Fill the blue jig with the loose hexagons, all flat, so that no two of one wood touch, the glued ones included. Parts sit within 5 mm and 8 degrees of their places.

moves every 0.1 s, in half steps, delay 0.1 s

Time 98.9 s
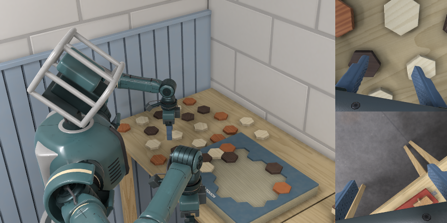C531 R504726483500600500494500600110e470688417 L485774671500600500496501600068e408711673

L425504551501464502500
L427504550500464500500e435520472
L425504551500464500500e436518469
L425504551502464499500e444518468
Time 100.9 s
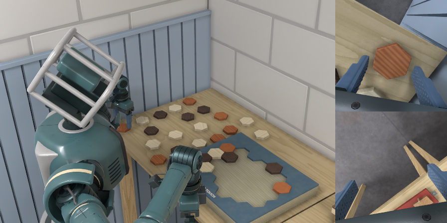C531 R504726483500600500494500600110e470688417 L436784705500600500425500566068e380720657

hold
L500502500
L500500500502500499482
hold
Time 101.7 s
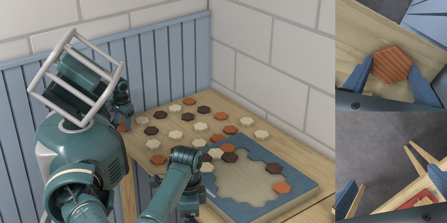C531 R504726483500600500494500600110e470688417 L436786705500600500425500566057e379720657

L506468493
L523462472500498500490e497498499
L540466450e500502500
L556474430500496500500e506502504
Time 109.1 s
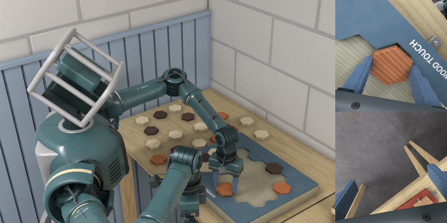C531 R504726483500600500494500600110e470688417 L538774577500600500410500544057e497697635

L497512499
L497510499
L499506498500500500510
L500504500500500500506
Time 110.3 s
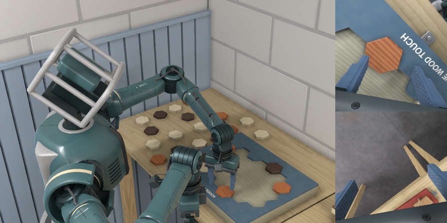C531 R504726483499600500494500600110e470688417 L533771584500600500410500544068e492694642

L438498587500496500500e433492580
L436500590500496500500e424498579
L436502590501496502500e419502573
L436502590501496502500e412506567
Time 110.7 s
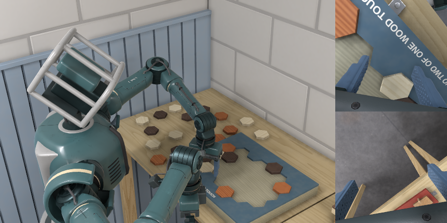C531 R504726483500600500494500600110e470688417 L519771603501600500409500541068e475694660

L436502588501496502500e403512564
L434502588501496502500e395518556
L435502590501496502500e388522548
L436502590500496500500
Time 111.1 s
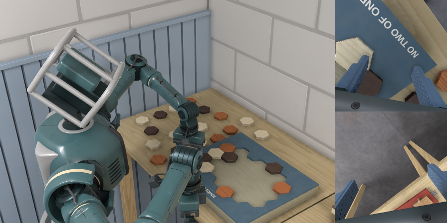C531 R504726483499600500494500600110e470688417 L505772623500600500408500538068e452698672

L436502590500496500500
L436502590501496502500
L438502587501496502500
L436502588501494502500
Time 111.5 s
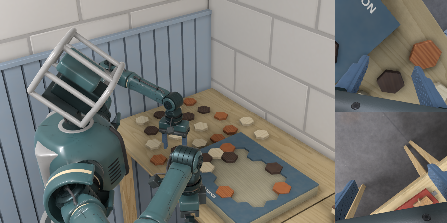C531 R504726483499600500494500600110e470688417 L491772642500600500406501535068e425706676

L436502590
L436504590500496500500e400536475
L438510587500496500500e415532471
L447522573501496502500e437522476
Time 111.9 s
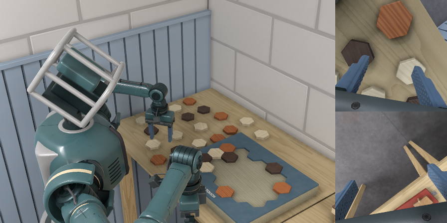C531 R504726483500600500494500600110e470688417 L477773662501600499405501532068e402714671

L459532555
L478534532
L493528514
L499516503
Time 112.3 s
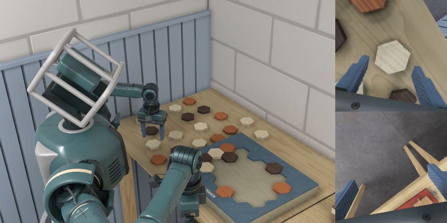C531 R504726483500600500494500600110e470688417 L471780670500600499405500531068e397715669

hold
hold
hold
L499514498
L497528499
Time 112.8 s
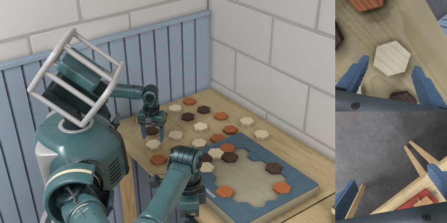C531 R504726483500600500494500600110e470688417 L471781670500600500405500531068e397715669

L497530499500498500500
L499522498
hold
L500502500
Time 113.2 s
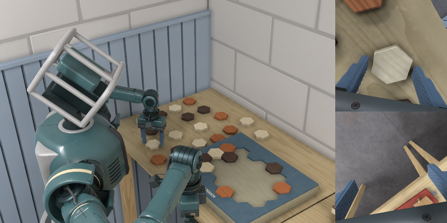C531 R504726483500600500494500600110e470688417 L471786669500600500405500530068e398714670

L500500500500500500482
hold
hold
hold
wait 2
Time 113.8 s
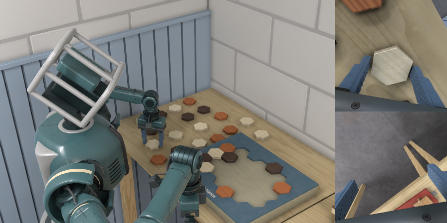C531 R504726483500600500494500600110e470688417 L471786669500600500405500530058e398714670

L500498500
L500484500
L503468497500500500490e492506497
L515456483500502500500e507508502
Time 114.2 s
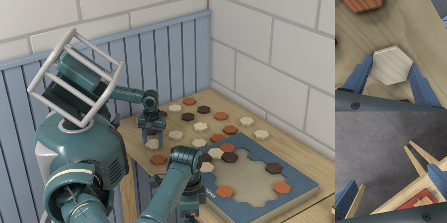C531 R504726483500600500494500600110e470688417 L471784669500600500405500530057e397715669

L530448467
L546456447500504500500
L557468432500504500500
L563478426500504500500
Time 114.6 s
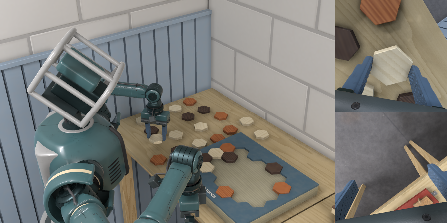C531 R504726483500600500494500600110e470688417 L478774660500600500405500533057e407712673

L565486425500504500500
L565488425500504500500
L564488423499504498500
L564488423499504498500
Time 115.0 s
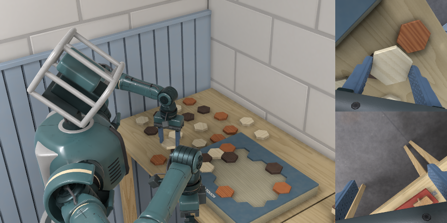C531 R504726483500600499494501600110e470688417 L492771644499600501406499535057e429704676

L565488425499504498500e605462489
L565488425499506498500e609460476
L565488425
L565488425500504500500
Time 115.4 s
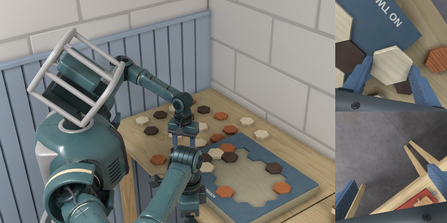C531 R504726483500600499494501600110e470688418 L507768627500600501408500539057e453696672

L565488425498504501500
L564488423499504498500
L564488423499506498500e585480443
L565488425e577480439
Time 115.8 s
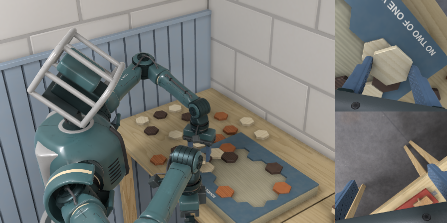C531 R504726483500600499494501600110e470688418 L521766610500600500409500541057e473691661

L563490426500504500500
L556496435500504500500
L546500447499504498500
L528510467
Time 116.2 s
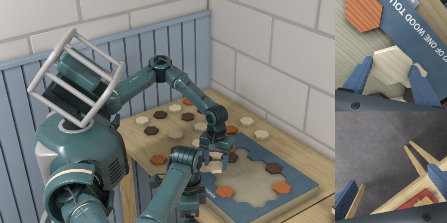C531 R504726483500600500494500600110e470688417 L534764595499600500410499544057e487690647

L513518484
L505514496
hold
hold
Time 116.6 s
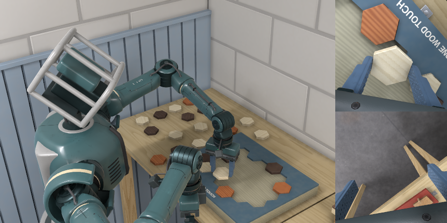C531 R504726483500600500494500600110e470688417 L537767591500600500411500545057e489692645

hold
L502520499
L502540499
L502538499
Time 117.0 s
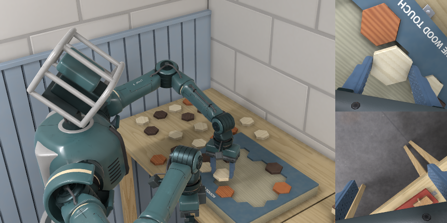C531 R504726483500600500494500600110e470688417 L537771591500600500411500545057e490694645

L502524499e503504497
L500516500500498500500
L497512499
L497510499
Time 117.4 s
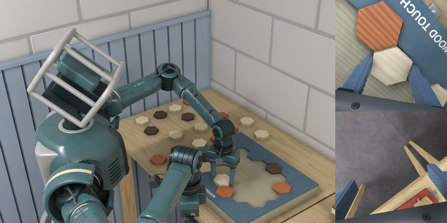C531 R504726483500600500494500600110e470688417 L537775591500600500410500544057e491695644

L498506501500500500510
L500502500500500500506
L500500500
hold
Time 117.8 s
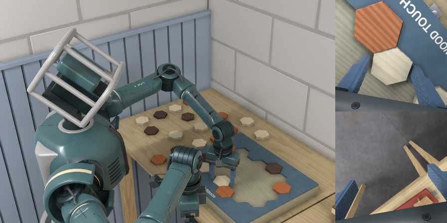C531 R504726483500600500494500600110e470688417 L537776591500600500410500544063e491696644

L500498500500500500505
L497484503
L494472511
L479474534500504500500
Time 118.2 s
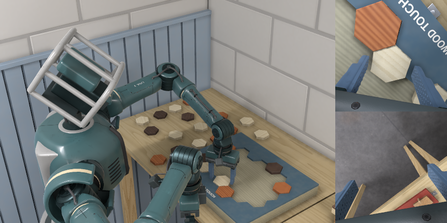C531 R504726483500600500494500600110e470688417 L536773592500600500410500544068e489694645

L463482560500510500500
L452492581500514500500
L445498590501516502500e424498569
L443500591501516502500e416498565
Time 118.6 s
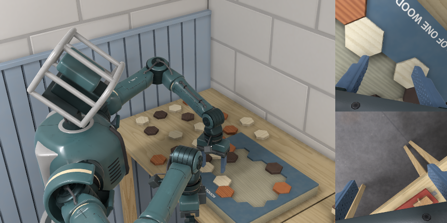C531 R504726483499600500494500600110e470688417 L526771609500600500415500552068e476693659

L443500591501516502500
L444500593501516502500
L442500594500516500500
L443500591500516500500
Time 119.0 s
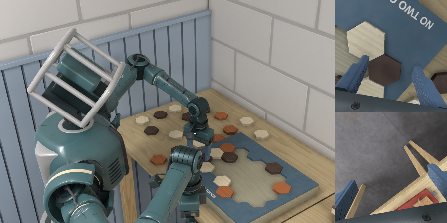C531 R504726483499600500494500600110e470688417 L514771629501600500422501563068e455697671

L443500591501516502500
L445506590501518502500
L446514588501516502500
L456528573501514502500
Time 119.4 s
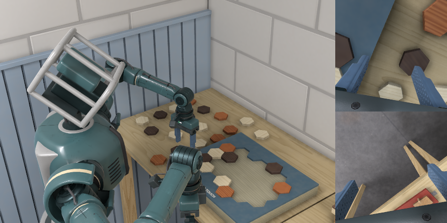C531 R504726483500600500494500600110e470688417 L502772649500600500430500572068e434703676

L467538554500512500500
L482538531
L494532511
L499518503
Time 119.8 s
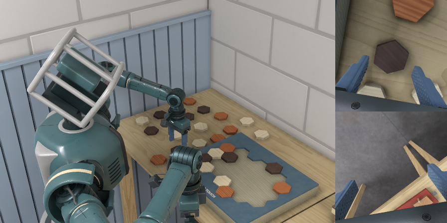C531 R504726483500600500494500600110e470688417 L497780657500600500434501576068e428705676

hold
hold
L501500497
hold
L499508498
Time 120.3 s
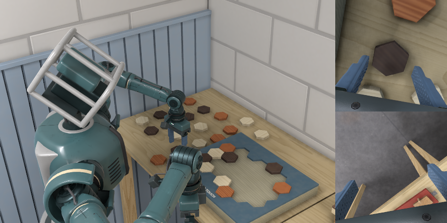C531 R504726483500600500494500600110e470688417 L497780656500600500434500575068e428705676

L501524497
L503530497
L501526497
L500516500
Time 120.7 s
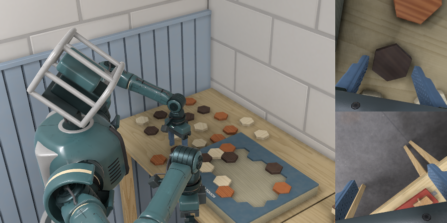C531 R504726483500600500494500600110e470688417 L498785656500600500434500575068e430705676

hold
hold
L500500500500500500482
hold
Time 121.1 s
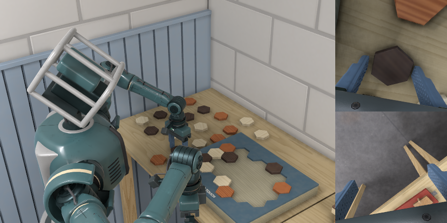C531 R504726483500600500494500600110e470688417 L498787656500600500434500575068e431705676

hold
hold
L500498500
L500484500
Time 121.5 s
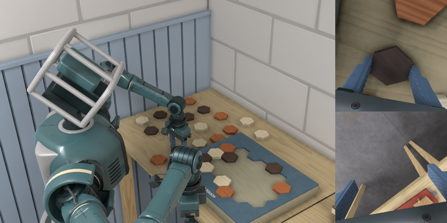C531 R504726483500600500494500600110e470688417 L498787656500600500434500575057e431705676

L501468497
L508450488500506500490
L518438476500512500500
L534440456501516502500
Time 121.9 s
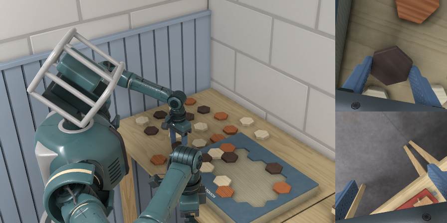C531 R504726483500600500494500600110e470688417 L499776653501600500438501578057e430704676

L547450439501518502500
L556464424500520500500
L559476421500522500500
L559486421500522500500
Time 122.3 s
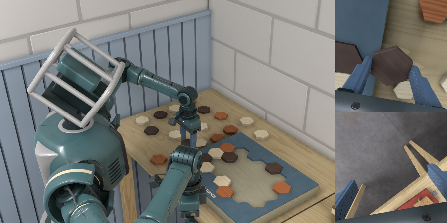C531 R504726483500600499494500600110e470688417 L511768638500600501450499587057e447700674

L559492421497520499500e592476466
L560494418497520499500e590476460
L561492420499520498500
L559494421500520500500
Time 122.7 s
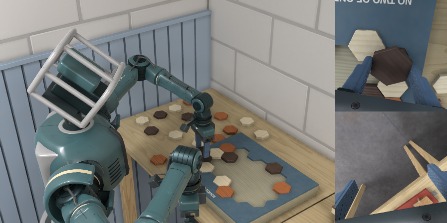C531 R504726483500600500494500600110e470688418 L524766620500600500464500593057e467695665

L561494420500522500500
L558492419499522498500
L559492421499520498500
L559492421500520500500
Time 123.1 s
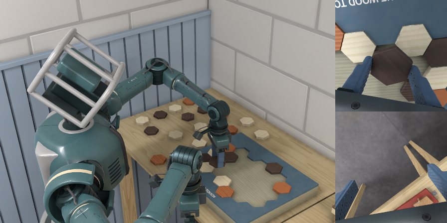C531 R504726483500600499494501600110e470688418 L537764602500600500480500598057e484694652

L557496422500520500500e559496427
L552500430499518498500
L543504445499514498500
L525514466
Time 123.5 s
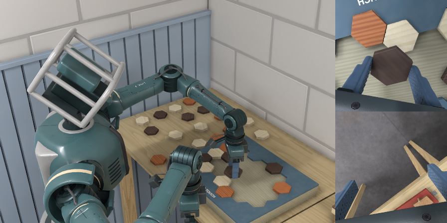C531 R504726483500600499494500600110e470688418 L548764587500600500493500600057e495695637

L513518484
L504512494
hold
L500500500
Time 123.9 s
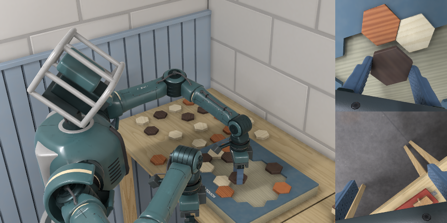C531 R504726483500600500494500600110e470688417 L550767585500600500494500600057e496697635

hold
L501504502
L501522502
L501538502
L500536500
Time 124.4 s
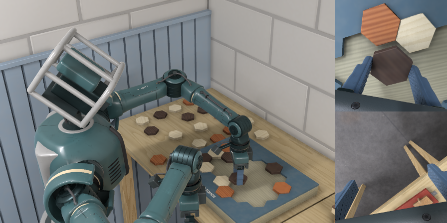C531 R504726483500600500494500600110e470688417 L550770585500600500494500600057e497699634

L500524500
L500516500
L498512501
L500510500
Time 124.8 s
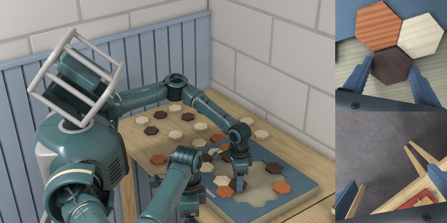C531 R504726483500600500494500600110e470688417 L550775585500600500494500600057e497701634

L500508500500500500510
L500504500500500500506
hold
hold
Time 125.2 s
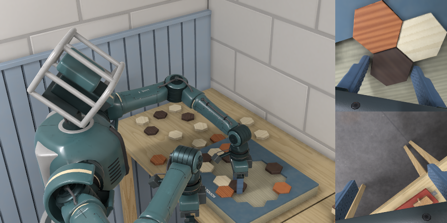C531 R504726483500600500494500600110e470688417 L550777585500600500494500600063e497702634

L500498500500500500505
L498484501e497484503
L495468509
L479466530500496500500
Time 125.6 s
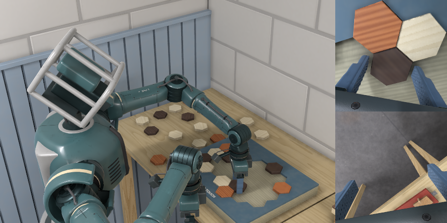C531 R504726483500600500494500600110e470688417 L550774585500600500494500600068e497699635

L461476554500494500500
L448488576500490500500
L439498586500488500500e436490579
L438504589501486502500e431492575
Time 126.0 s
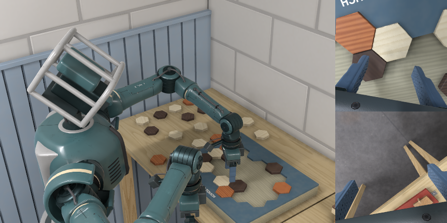C531 R504726483499600500494500600110e470688417 L541770599501600500488500599068e486696650

L436506590501486502500e426502570
L436506590501486502500e421506566
L436506590500486500500e416508559
L438504589500486500500e411506552
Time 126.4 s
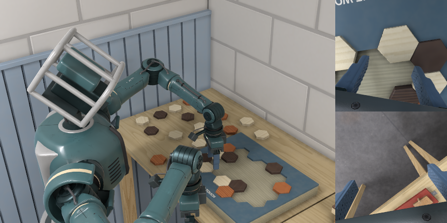C531 R504726483500600500494500600110e470688417 L527771618500600500477500597068e468697665

L436504590501486502500
L436504590501488502500
L438504589501488502500
L438504589500486500500
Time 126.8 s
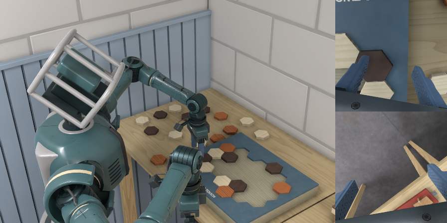C531 R504726483500600500494500600110e470688418 L513772638500600500468500595068e447701674

L438504589500486500500
L436506590501486502500
L436506590501486502500
L438506587500486500500
